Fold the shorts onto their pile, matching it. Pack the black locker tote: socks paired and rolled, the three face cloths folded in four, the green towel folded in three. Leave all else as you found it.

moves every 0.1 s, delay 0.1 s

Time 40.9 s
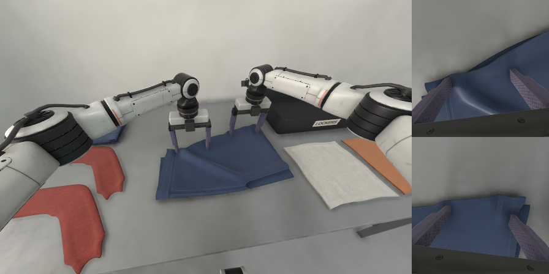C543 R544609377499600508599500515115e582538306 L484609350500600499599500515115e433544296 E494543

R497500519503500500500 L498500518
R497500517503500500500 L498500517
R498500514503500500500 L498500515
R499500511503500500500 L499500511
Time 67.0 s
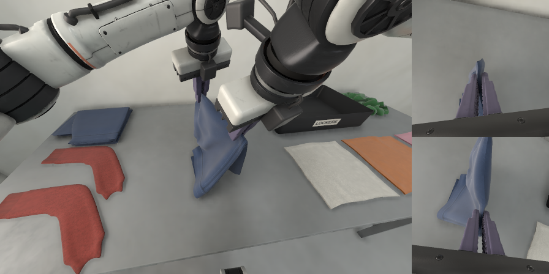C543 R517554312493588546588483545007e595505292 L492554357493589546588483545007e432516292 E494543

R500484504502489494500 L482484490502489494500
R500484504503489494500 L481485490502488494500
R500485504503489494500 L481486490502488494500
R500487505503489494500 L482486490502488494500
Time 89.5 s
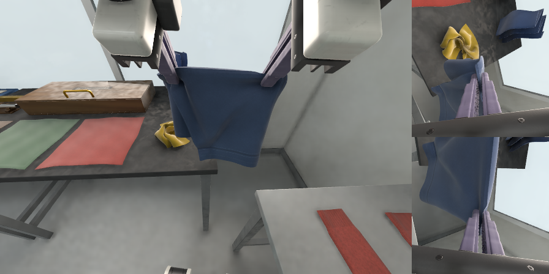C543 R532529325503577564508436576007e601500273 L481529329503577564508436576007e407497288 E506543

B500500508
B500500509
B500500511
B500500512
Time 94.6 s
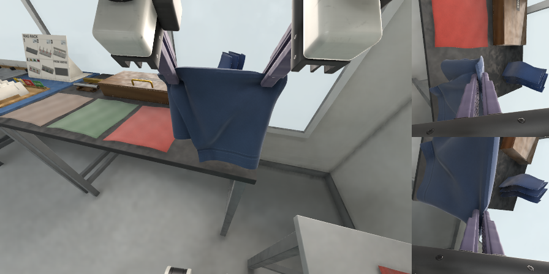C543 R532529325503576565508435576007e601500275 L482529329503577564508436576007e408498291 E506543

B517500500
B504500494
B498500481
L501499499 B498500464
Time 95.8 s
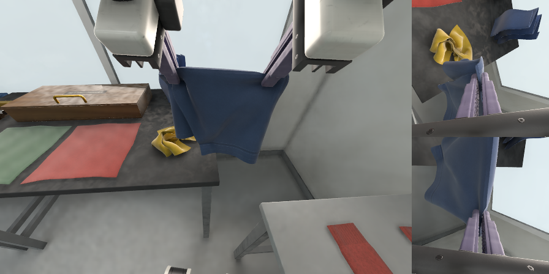C543 R532529325503577564508436576007e601500273 L482529329503577564508436577007e408497288 E506543

R499500500 L498500500 B497500494
R498500500 B488500501
B479500501
B478500500
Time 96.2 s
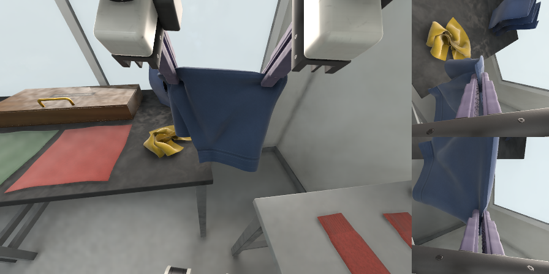C543 R532529325503577564508436576007e601500271 L482529329503577564508436577007e407497286 E506543

B488500500
B498500496
B502500488
R501500501 B501500479
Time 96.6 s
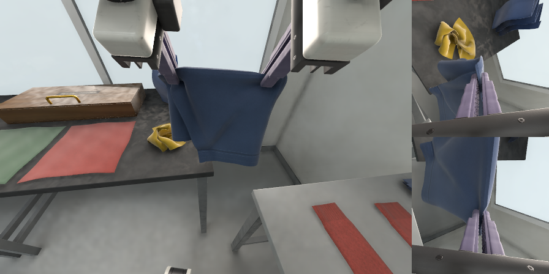C543 R532529325503577564508436576007e601500272 L482529329503577564508436577007e408498289 E506543

B500500471
R501499499 L501499499 B500500464
B500500457
B500500450
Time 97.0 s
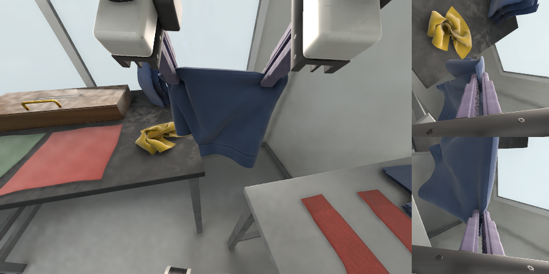C543 R532529325503577564508436576007e602500271 L482529329503577564508436577007e409497290 E506543

R501500499 B500500443
B500500437
R501500500 B500500433
L501499500 B500500429
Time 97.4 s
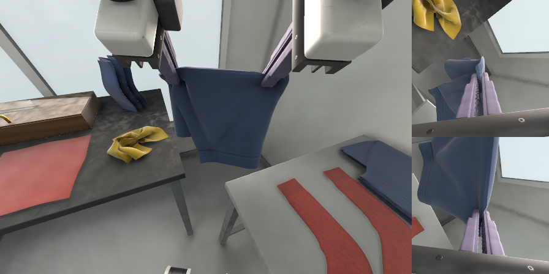C543 R532529325503577564508436576007e601500273 L482529329503577564508436577007e408497288 E506543

B500500425
R501499500500501500500 B500500422
B500500420
R500500499 B500500420
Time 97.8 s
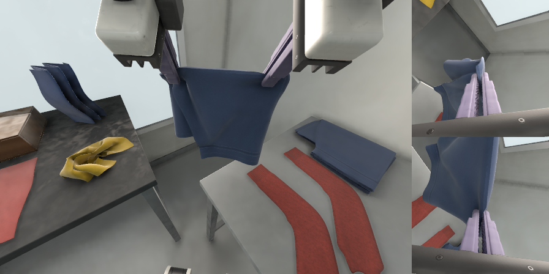C543 R532529325503577564509436576007e603500269 L482529329503577564508436577007e410497291 E506543

R500500499 B500500420
B500500420
B500500422
B500500425
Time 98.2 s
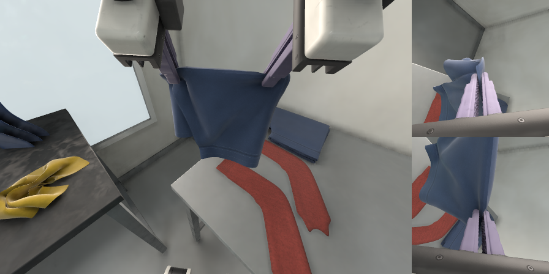C543 R532529325503577564509436576007e603500269 L482529329503577564508436577007e410497291 E506543

B500500428
B500500432
B500500438
B500500444
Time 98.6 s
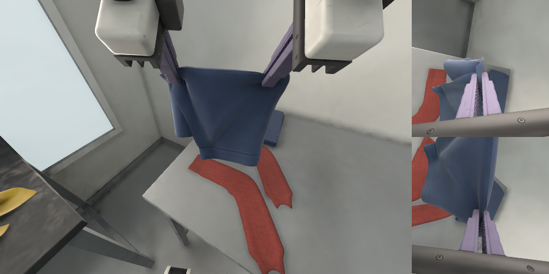C543 R532529325503577564509436576007e602500270 L482529329503577564508436577007e410497290 E506543

B500500449
R499500500 L499500499 B500500456
B500500464
B500500471
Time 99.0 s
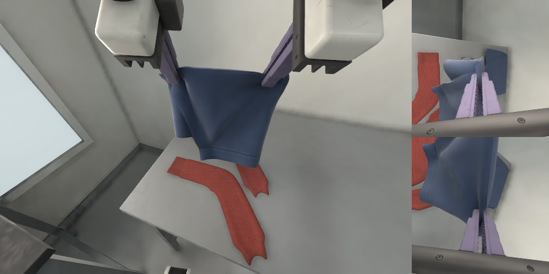C543 R532529325503577564509436576007e601500273 L482529329503577564508436577007e408497288 E506543

L499499500 B500500479
R500499500 B500500488
R499499500 B501500494
L499500500 B511500492
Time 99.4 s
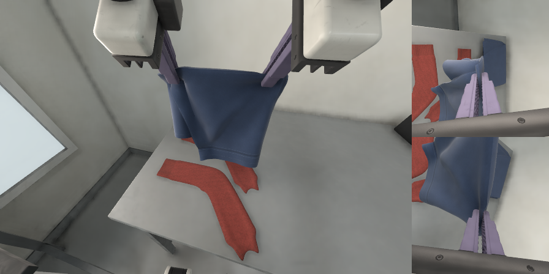C543 R532529325504577564509436576007e601500273 L482529329503577564508436577007e408497288 E506543

B525499483
B534499476
B532499477
B520500486
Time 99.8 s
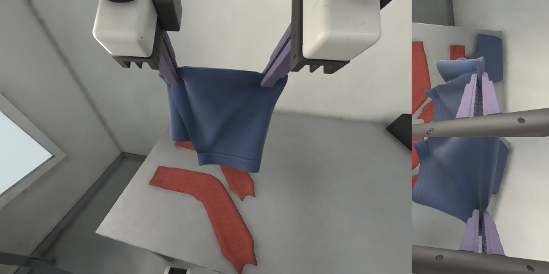C543 R532529325504577564509436576007e601500273 L482529329503577564508436577007e408497290 E506543

hold
hold
hold
hold
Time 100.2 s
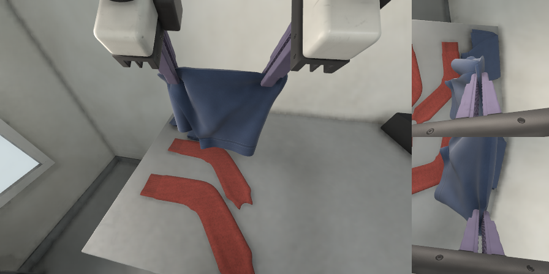C543 R532529325504577564509436576007e601500273 L482529329503577564508436577007e408498288 E506543

hold
hold
hold
hold
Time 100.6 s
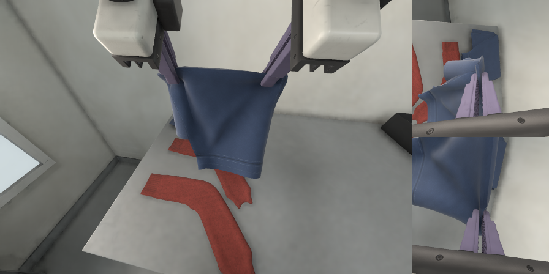C543 R532529325504577564509436576007e600500273 L482529329503577564508436577007e408498288 E506543

hold
hold
hold
hold
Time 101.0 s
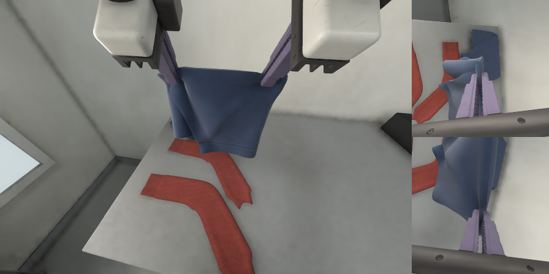C543 R532529325504577564509436576007e600500273 L482529329503577564508436577007e408498288 E506543

hold
hold
hold
hold
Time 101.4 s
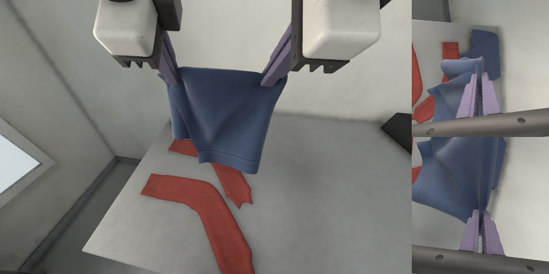C543 R532529325504577564509436576007e600500273 L482529329503577564508436577007e408498288 E506543

hold
hold
hold
hold
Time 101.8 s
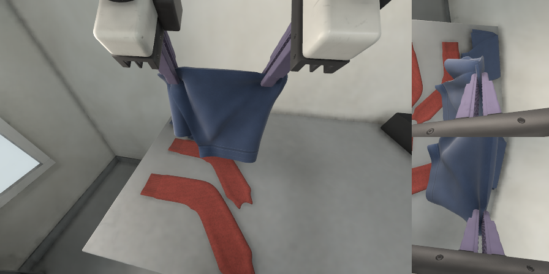C543 R532529325504577564509436576007e600500273 L482529329503577564508436577007e408498288 E506543

hold
hold
hold
hold
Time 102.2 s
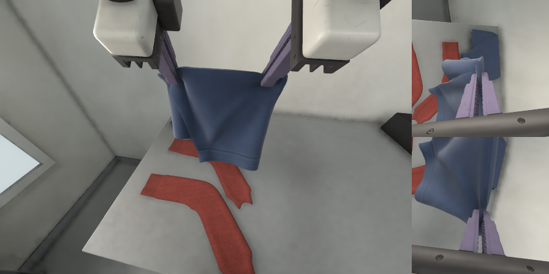C543 R532529325504577564509436576007e600500273 L482529329503577564508436577007e408498288 E506543

hold
hold
hold
hold
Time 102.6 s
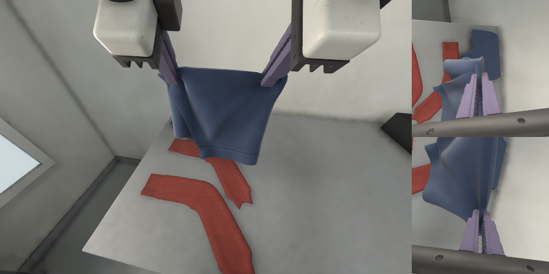C543 R532529325504577564509436576007e600500273 L482529329503577564508436577007e408498288 E506543

hold
hold
hold
hold
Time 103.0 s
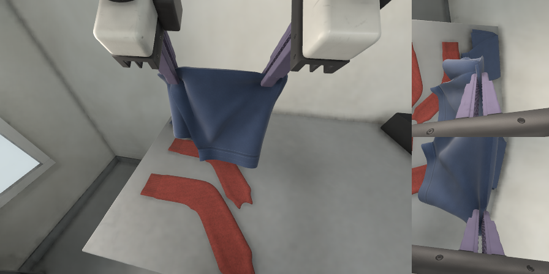C543 R532529325504577564509436576007e600500273 L482529329503577564508436577007e408498288 E506543

hold
hold
hold
hold
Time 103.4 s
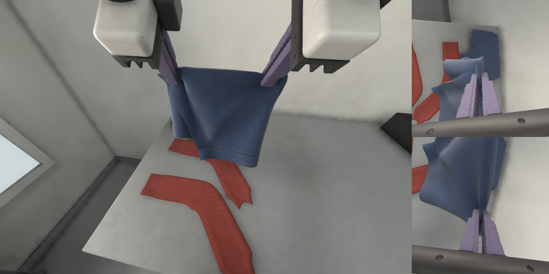C543 R532529325504577564509436576007e600500273 L482529329503577564508436577007e408498288 E506543

R499500502 L499500502
R497501504 L498501505
R495503508 L495502510
R494503512500501501500 L493503513500501500500
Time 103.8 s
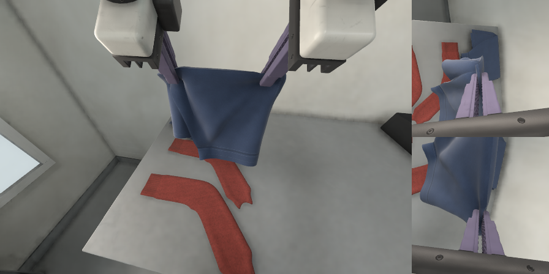C543 R531529326504577564509436576007e599500274 L481530331503577564508436577007e407499289 E506543

R492505516 L492504517500502500500
R490506519501501501500 L491505521
R489506521501501501500 L489506524500502501500
R489507523501501502500 L489506526
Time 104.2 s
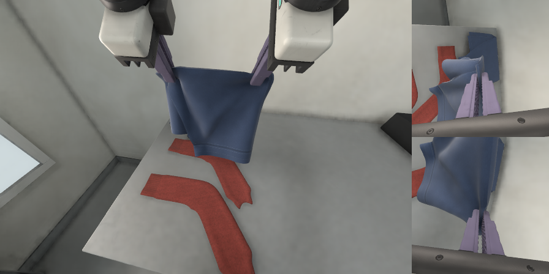C543 R528531332503577564511436576007e596501277 L478532338504577563509437577007e404502289 E506543

R488508524501501502500 L489507527501502500500
R488508526501501502500 L488509529501502500500
R488509527 L488509530501502500500e492510500
R488510526501501501500 L489509530501502500500e494508500
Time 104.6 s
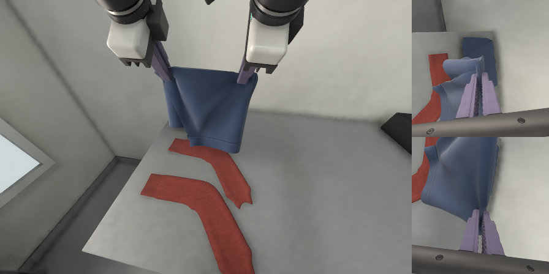C543 R522535343502576564514436576007e591504282 L472535350505577563512437576007e400508290 E506543

R490511525501501502500 L491510528501502500500
R491511526501501502500 L492511528501502500500
R493511525501501502500 L493511527500502499500
R494511522e492505505 L494511525
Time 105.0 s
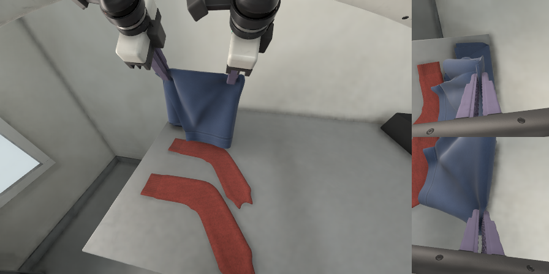C543 R518540355502576565516436575007e584507286 L468540363507577564514436576007e399512291 E506543

R497512520501500501500 L497511521501501499500
R499512518 L500512518
R501515515501500501500 L502515516501501499500
R502518514 L503517514
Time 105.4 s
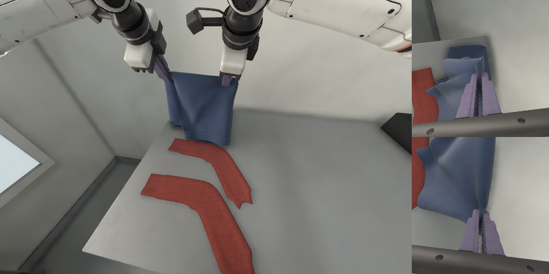C543 R516546365501576565518436575007e581511289 L466546374509577563514436576007e400517294 E506543

R503521513501500501500 L503520513501501498500
R503523512502500501500 L503523512e498510502
R503523512 L502524512501501499500e499509502
R503522512 L502521512502501499500
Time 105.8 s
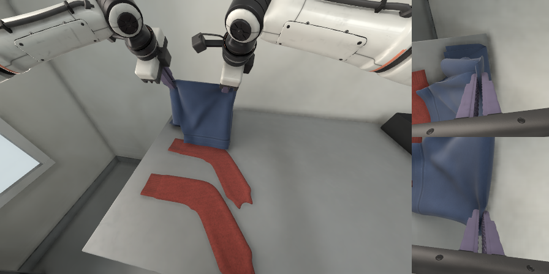C543 R517556371500575566518435574007e582517291 L468556380511576564514435575007e400522295 E506543

R502520513501499501500 L502519513
R502518513 L502518514
R504518514501500500500 L503517514
R503518514501500500500 L503518514
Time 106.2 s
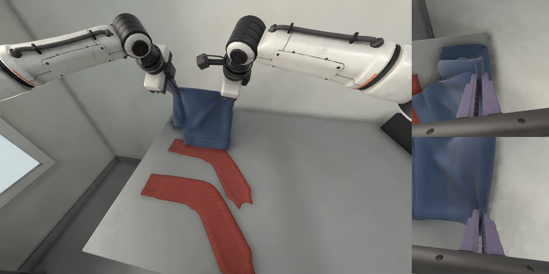C543 R518565377499574567518434573007e582523292 L469565386512575565514434574007e402526298 E506543

R503518514 L503518514
R503516513 L503516513501500500500
R501509508 L502510507
L500503502
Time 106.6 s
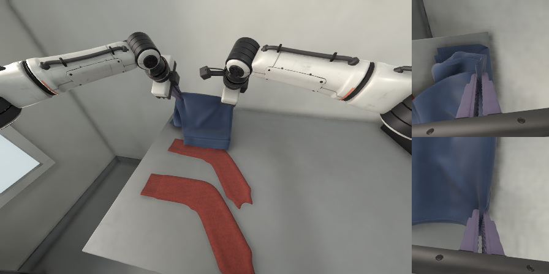C543 R519572382499574567518434573007e581526293 L470572391512575565514434574007e405529299 E506543

R499500500501500501500
R500500500
hold
hold
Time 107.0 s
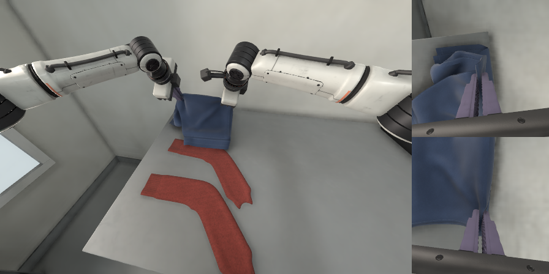C543 R519573383498573568519433572007e581527293 L470573392512575565514434574007e405530300 E506543

R500501502 L500501503
R501504506e495499502 L501504506
R502507511 L503507511
R503509516 L503509515501500500500e510502505
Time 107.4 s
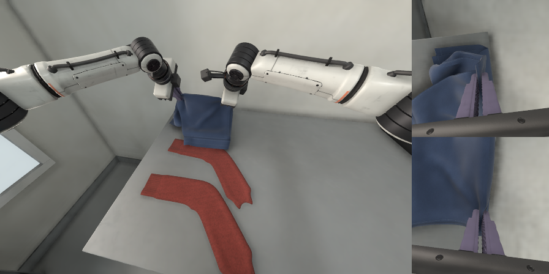C543 R520574385498573568519433572007e580527294 L470574394512575565514434574007e407531301 E506543

R504513519499500500500 L504512518e513502506
R504513521 L504513521
R503514521 L504514522
R503514521501500501500 L504514521
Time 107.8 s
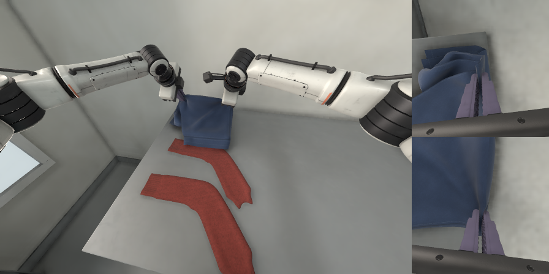C543 R521579394498574567519434573007e574531295 L472579403512575566513433573007e414533304 E506543

R504513520 L504513519
R504512518 L504511518
R503511516 L503510516
R503510515 L503510515
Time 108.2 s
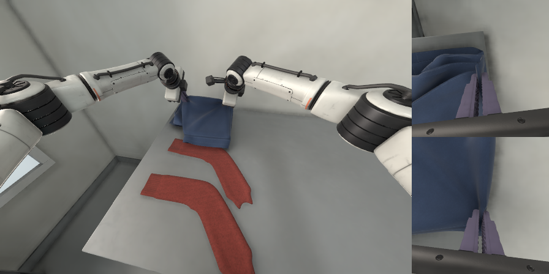C543 R522585402498574567519434573007e568536297 L473585411512575565514433573007e422536306 E506543

R503510514500500501500 L503511514
R503511514 L503511514
R502511514 L503511514501500500500
R502510514501499500500 L503510514
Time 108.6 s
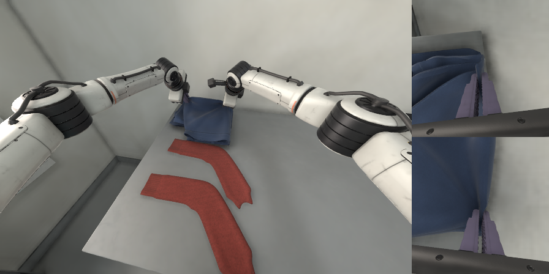C543 R524589408497574567520435573007e563539297 L474590417512575566513433573007e428539308 E506543

R502508513 L502508512
R502507510501500501500 L502507510
R501506507 L501506507
R501504505 L501504504
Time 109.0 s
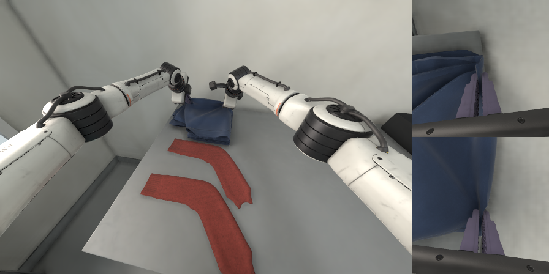C543 R524594413495574567520435573007e551542297 L475594422512574566513433573007e439542308 E506543

L500501502501500500500
R500500501 L500500501
L500500501
hold
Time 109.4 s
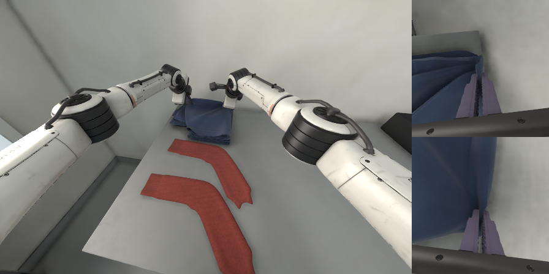C543 R525595414495574567520435573007e548542296 L475595423512574566513433573007e440542308 E506543

hold
hold
R500500501501500500513 L500500501500500500513
R500499501501500500519 L500499501501500500519
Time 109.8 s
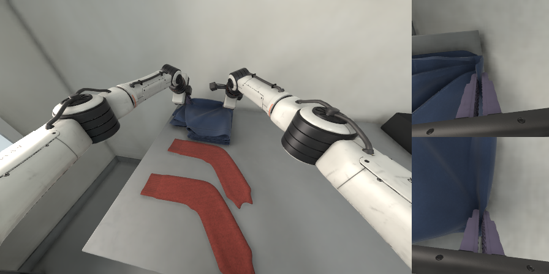C543 R524594414495574568520434573007e548542296 L475595423512574566513433573007e440542308 E506543

R501499502502501500500 L501498502
R501498503503501499500 L500498503502501499500
R501499503503500499500 L501498503503501499500
R501498504504500500500 L500499504504500499500
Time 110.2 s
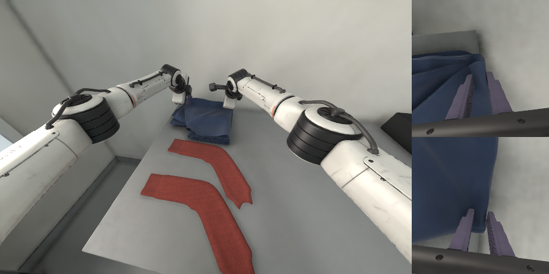C543 R525594415497571570520432570026e551542297 L476594424513572568513431571026e440543308 E506543

R501499506506500500500 L502499506505500499500
R501500508506500500500 L502499508505500499500
R501499508506500500500 L501499508505500499500
R501498507506500500500 L501498507506500499500
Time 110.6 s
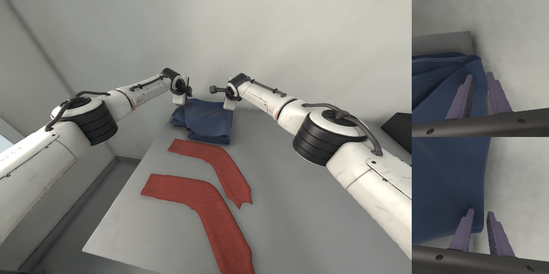C543 R525593418497564576520425564026e555544297 L476593427514566574512425565026e439544308 E506543

R501498505505500500500 L501498505505500499500
R500497503503500500500 L501498503503500499500
R501495502 L500495501
R500491500500500500503 L500491500500500500503
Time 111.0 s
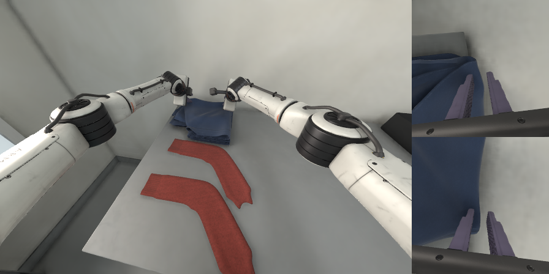C543 R526592420497561580520422560026e556545297 L476592429514562577511422561026e437545308 E506543

R499486498 L500486499e496490499
R500482497500500500504 L500483497500500500504e493486501
R500482496e510487501 L499482496e491488501
R500483496500500500506 L499483496500500501503
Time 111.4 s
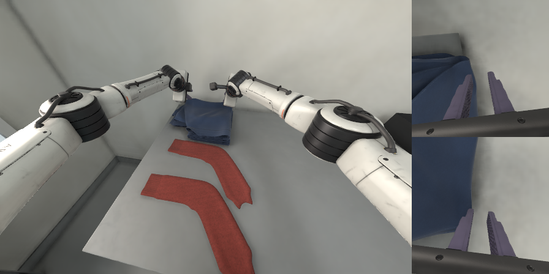C543 R526585419497561580520422560030e560540297 L476585428514562577511422561030e434540308 E506543

R500483492499501501500 L499482493499501501500
R501484487497502502505 L499483489498501502505
R502483482494503503500 L498483484496502504500
R503483477492504505506 L498483480495504505506
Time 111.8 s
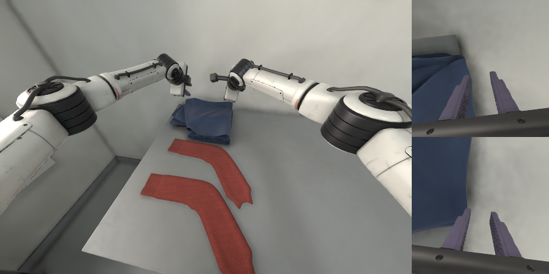C543 R526577413498564577524426563038e566534297 L476577423513565575515424563038e429535308 E506543

R504482474491504506500 L498483478494504505500
R504484472490505506504 L499484477493504506504
R504486474490506505500 L499485478493504506500
R503488477491505504500 L499488480494504505500
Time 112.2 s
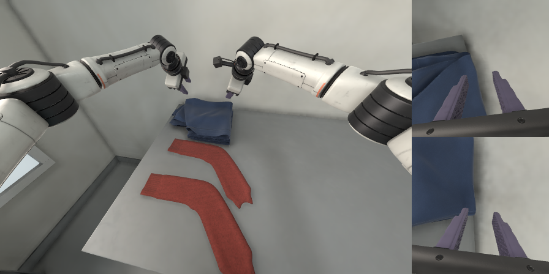C543 R528570402497574568535437570048e573528295 L475570413512573567525432569048e424529306 E506543

R503492482493504503500 L499492485496503503500
R502495488495503503500 L500495491497502502500
R501498495 L500497496498501501500
R501500499499500500503 L500500499499501500503
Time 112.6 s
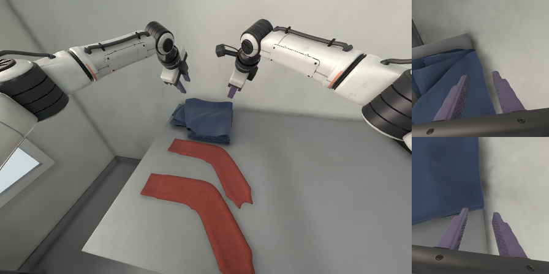C543 R529567396497578562540444572048e575526295 L475567408512576564530436571048e423526306 E506543

R500500500 L500501500
hold
hold
R500500500500500500503
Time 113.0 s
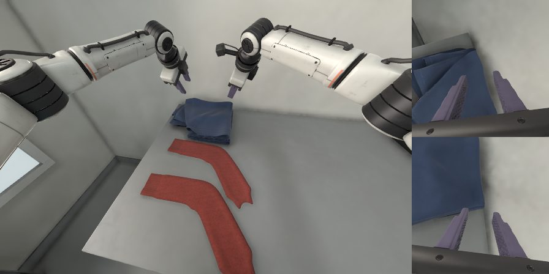C543 R529567396497578562540444573051e575526295 L475567408512576563530436571051e423527306 E506543

hold
hold
B496500500
B484500500
B468500500
